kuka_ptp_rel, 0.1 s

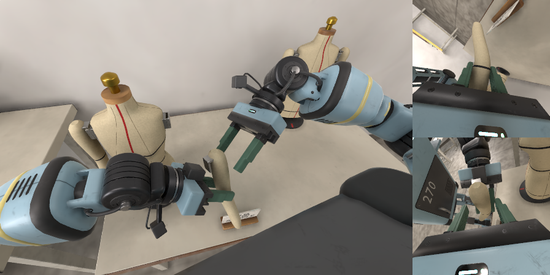R joints 86 60 -54 119 -49 76 -39, 363 -152 306, -36 76 -54, 92 19 -34, 60. L joints 97 22 -85 121 -106 42 -154, 333 -128 233, -12 -81 -57, 92 13 -38, 37. Torso joints 399. Base. Head -22 48. Camera 190 -29 602, 62 -25 -74, -37 -93 0

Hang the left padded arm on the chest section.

R: PTP_REL {A1 -0.45, A2 -0.60, A3 -0.52, A4 0.69, A5 -1.06, A6 -1.06, A7 0.52}
L: GRIP(0.7)
